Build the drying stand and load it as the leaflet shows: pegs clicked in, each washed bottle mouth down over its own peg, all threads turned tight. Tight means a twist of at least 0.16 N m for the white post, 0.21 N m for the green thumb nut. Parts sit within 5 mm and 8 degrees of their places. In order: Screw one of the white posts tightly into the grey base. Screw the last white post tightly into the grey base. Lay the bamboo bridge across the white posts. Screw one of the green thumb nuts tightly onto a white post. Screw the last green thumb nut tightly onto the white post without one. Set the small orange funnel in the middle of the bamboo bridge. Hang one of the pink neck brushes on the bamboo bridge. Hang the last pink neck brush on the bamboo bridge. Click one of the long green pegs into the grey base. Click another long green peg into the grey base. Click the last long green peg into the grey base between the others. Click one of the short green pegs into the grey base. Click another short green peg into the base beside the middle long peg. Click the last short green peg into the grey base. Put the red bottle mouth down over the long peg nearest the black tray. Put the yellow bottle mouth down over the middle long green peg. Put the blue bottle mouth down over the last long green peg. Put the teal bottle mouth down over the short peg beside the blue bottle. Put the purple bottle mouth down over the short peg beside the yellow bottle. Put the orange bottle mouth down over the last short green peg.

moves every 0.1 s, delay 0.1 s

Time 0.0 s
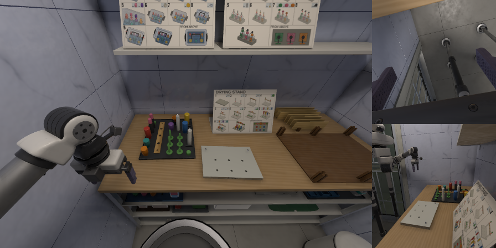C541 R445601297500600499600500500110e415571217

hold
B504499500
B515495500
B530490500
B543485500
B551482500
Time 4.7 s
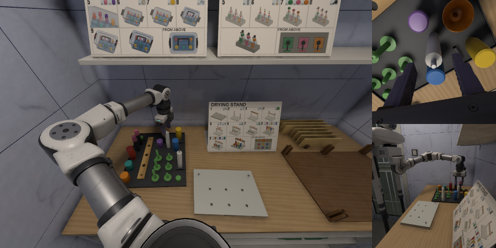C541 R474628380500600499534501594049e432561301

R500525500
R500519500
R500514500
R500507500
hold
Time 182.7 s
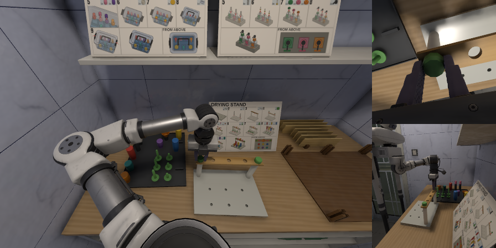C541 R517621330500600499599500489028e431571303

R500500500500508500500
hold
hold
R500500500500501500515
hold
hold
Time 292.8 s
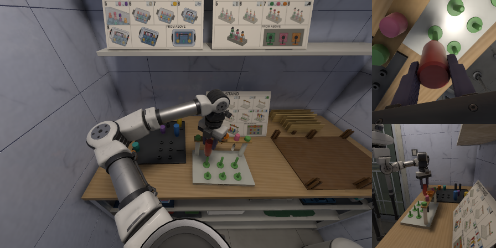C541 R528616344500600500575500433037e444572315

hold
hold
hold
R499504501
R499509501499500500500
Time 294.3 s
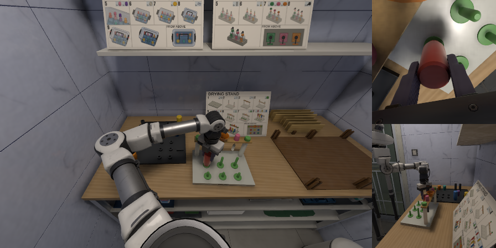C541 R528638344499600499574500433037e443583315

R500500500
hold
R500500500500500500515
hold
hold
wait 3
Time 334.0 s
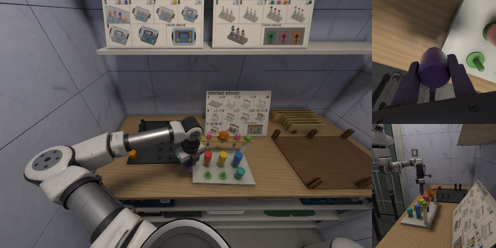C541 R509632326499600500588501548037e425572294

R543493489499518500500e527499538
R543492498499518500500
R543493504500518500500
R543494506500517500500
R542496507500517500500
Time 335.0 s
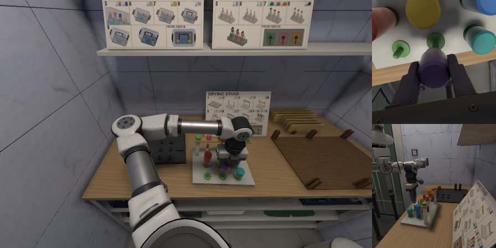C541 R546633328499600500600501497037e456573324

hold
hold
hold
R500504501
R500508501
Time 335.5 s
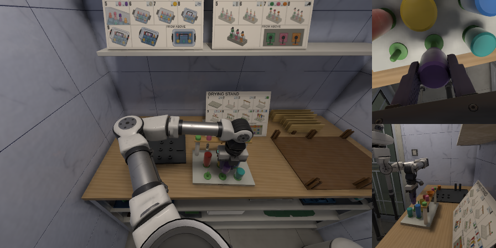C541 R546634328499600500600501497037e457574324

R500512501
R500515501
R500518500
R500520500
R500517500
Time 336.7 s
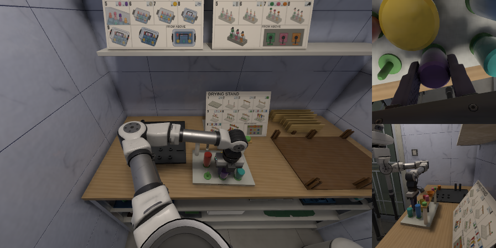C541 R546646328499600500600501497037e457579325

hold
hold
hold
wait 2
R500490500
R499477500e496491498
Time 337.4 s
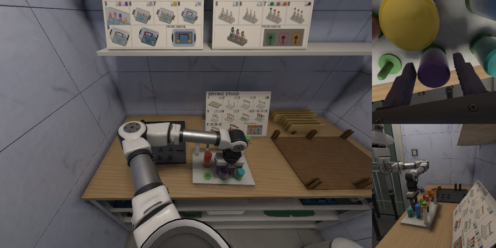C541 R546645328499600500600501497052e457579324

R496464501500499500500e493485496
R490457502500497500500e491481493
R479459505500494500500
R466467508500492500500
R457478511499489500500
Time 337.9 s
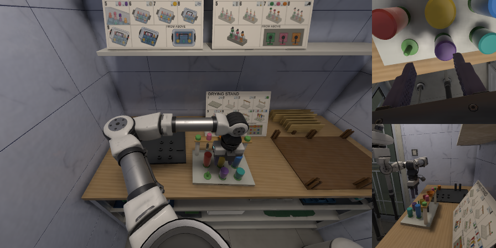C541 R537624330500600501600500505052e448570318

R451488512499487500500
R449494512500487500500
R449497512500487500500
R449499512500487501500
R449500513500487501500
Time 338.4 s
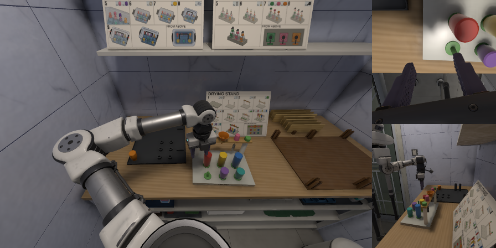C541 R510620337500600500596500529052e429570299

R449501513500486501500
R449503512500486500500
R449506512500487500500
R449508512500487500500
R449509512500487501500
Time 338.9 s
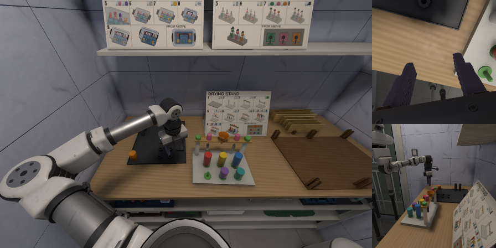C541 R482623344500600500585500552052e418573281

R450510512500487501503
R451512512500487501500
R451514512500487500500
R451515512500487500500
R451516512500488501500e496510488
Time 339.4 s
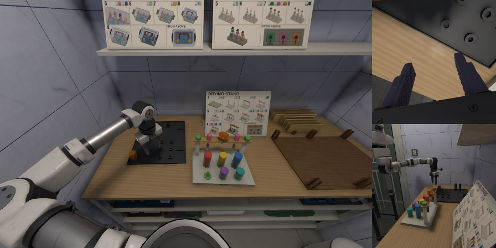C541 R455630350500600499570500572055e414576271

R451516511500488501500e497511491
R453516511500488501500
R459514510500489501500
R466512508501491500500
R475508506501493500500
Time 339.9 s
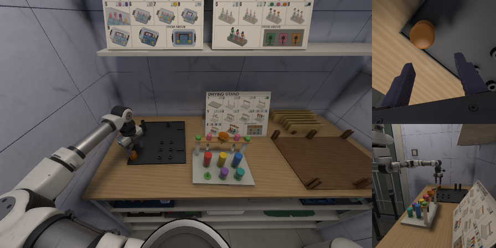C541 R430639356501600499552501585055e413581268

R483506504500495501500
R492503502
R498501501
hold
hold
R501507500
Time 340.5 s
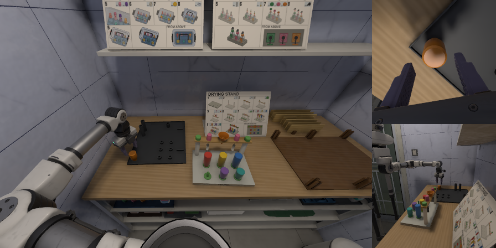C541 R427640357500600499550501587055e413582268

R501516501501500499500
R500522501
R499523500
R500519500
R500512500
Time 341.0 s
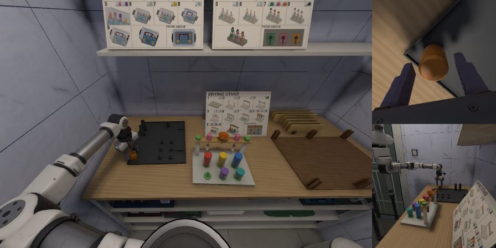C541 R427650357501600500550500587055e413587268

R500506500
hold
hold
R500500500500500500473
hold
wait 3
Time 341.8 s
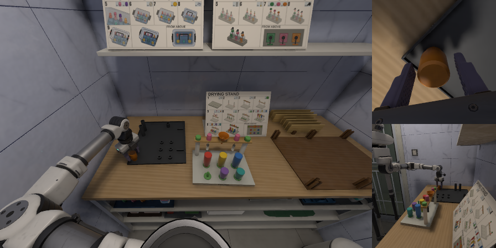C541 R427652357500600500550500587038e413588268

hold
hold
hold
R502489500500501500500
R507480498500502500500
R524480493500507500500
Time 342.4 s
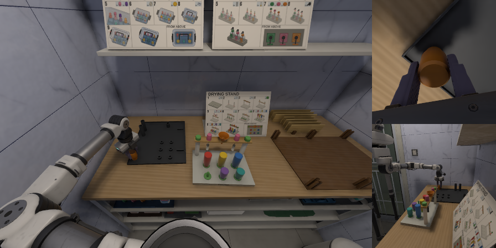C541 R429647357500600500551500586037e413585268

R541485488500513500500e500496500
R550488486500515500500
R552490485499516500500
R552491485499516500500
R552491486500516499500
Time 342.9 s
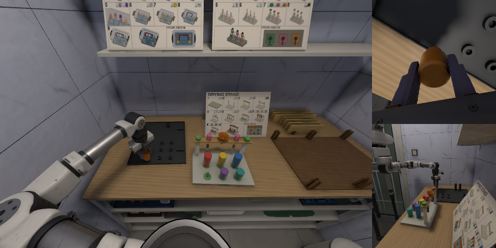C541 R454641349499600500572501569037e413583269

R552491486500516499500
R552491485500516500500
R552491485499516500500e507498523
R552491485499516500500
R552491486500516500500
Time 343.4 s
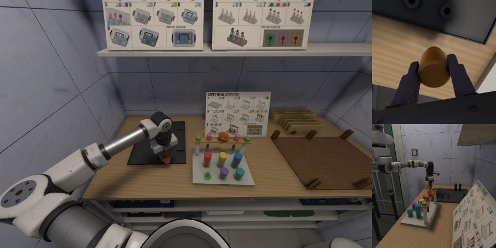C541 R482636341499600500590501544037e417580280

R552490485500516499500
R552491485500516499500
R552491486500516500500
R552491486499516500500
R551493485499516500500
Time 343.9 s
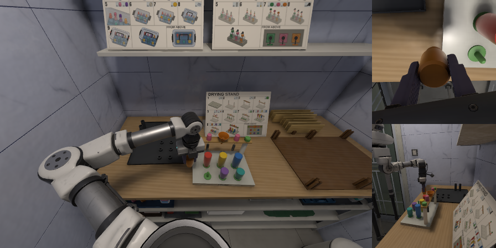C541 R511630333499600500599501515037e428576299

R545498487500514499500
R537503490500511499500
R524509493500507500500
R512512497500504500500e508509509
R504508499
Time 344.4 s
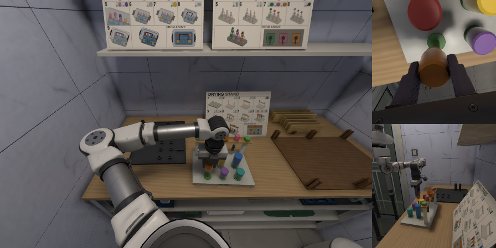C541 R527633328499600500600501497037e439577312

hold
hold
R500504500
R500508501
R500512501
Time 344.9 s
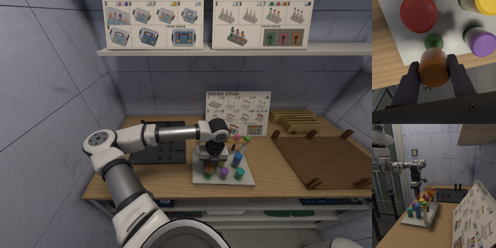C541 R528635328499600500600501496037e439578312

R500515500
R500518500
R500520500
R499517500
R500512500
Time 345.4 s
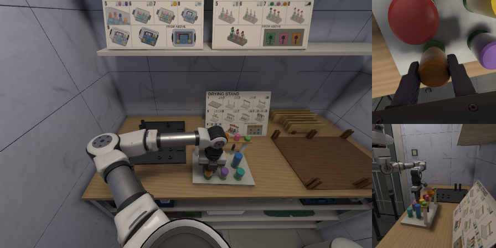C541 R528644328499600500600501496037e439582312

R500507500
R500502500
hold
hold
R500500500500500500515
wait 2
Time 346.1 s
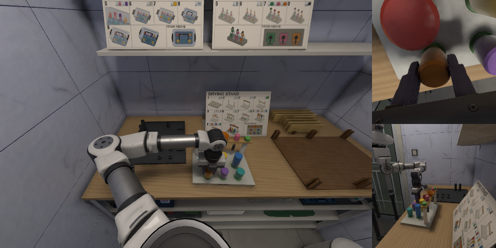C541 R528646328499600500600501497037e439583312

hold
hold
hold
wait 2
R500489500
R499476500
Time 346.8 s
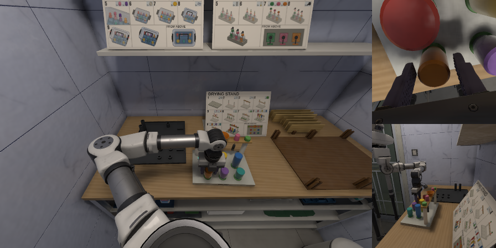C541 R528644328499600500600501496052e439582312

R497462498
R494453495e494481494
R487451491
R480453486
R473458482500500500500
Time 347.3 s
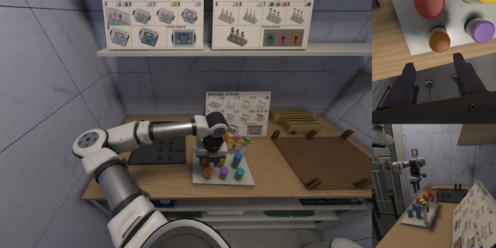C541 R522621325499600500600501496052e434572306

R468463478
R465466476e471476454
R464469476e473473448
R467473478e478475448
R473477481e484482455
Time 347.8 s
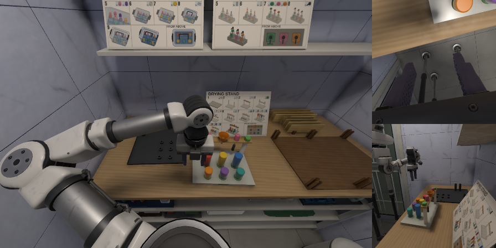C541 R504602313500600501600500496052e421560282

R480483486e489493469
R487489491e493500482
R493495496e497500492
hold
hold
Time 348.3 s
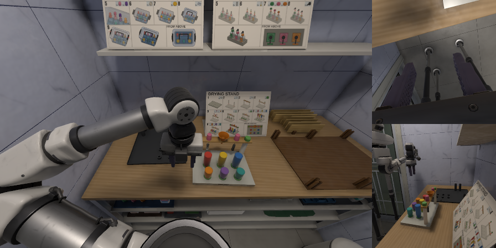C541 R498597308500600500600500496052e417558273

hold
hold
hold
hold
hold
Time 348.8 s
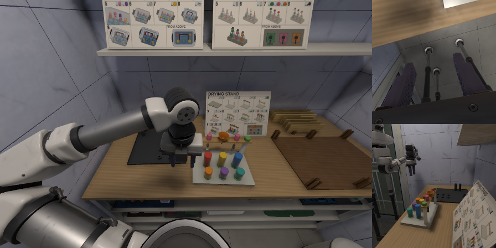C541 R498597308500600500600500496052e417558273

hold
hold
hold
hold
hold
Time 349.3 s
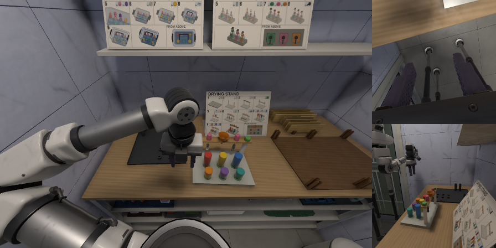C541 R498597308500600500600500496052e417558273

done
